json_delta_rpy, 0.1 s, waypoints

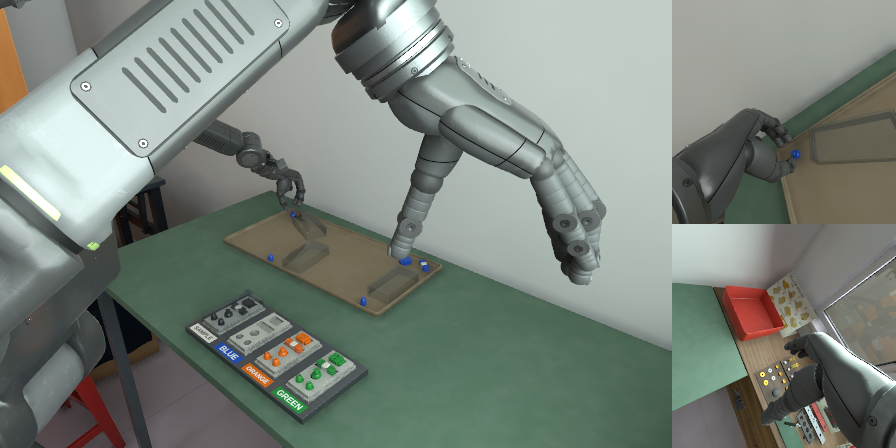R 579 -179 473, 0 0 -100, 100 0 0, 96, tips 15 -12 123, 21 106 124, 4 106 125, -13 107 122, -28 104 102. L 191 802 47, 3 5 -100, -56 -82 -6, 24, tips 15 -28 124, 24 -66 126, 6 -67 125, -10 -40 66, -21 -39 59. Base. Camera 529 -522 661, -14 88 -45, 99 14 -3

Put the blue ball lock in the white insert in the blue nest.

{"right": {"position": {"x": 0.8, "y": -0.1, "z": -0.4}, "rotation": {"roll": 0.2, "pitch": 0.0, "yaw": -0.1}}, "left": {"position": {"x": -0.3, "y": -0.5, "z": -15.8}, "rotation": {"roll": -0.2, "pitch": 0.1, "yaw": -0.8}, "thumb": {"thumb_x": -0.2, "thumb_y": 0.3, "thumb_z": 0.0}, "index": {"index_x": 0.0, "index_y": -0.2, "index_z": 0.6}, "middle": {"middle_x": 0.0, "middle_y": -0.4, "middle_z": -0.4}, "ring": {"ring_x": -0.1, "ring_y": -0.3, "ring_z": 0.0}, "little": {"little_x": -0.4, "little_y": 0.4, "little_z": -0.2}}, "base": {"forward": 0.7, "left": 0.0, "turn_left": 0.0}}
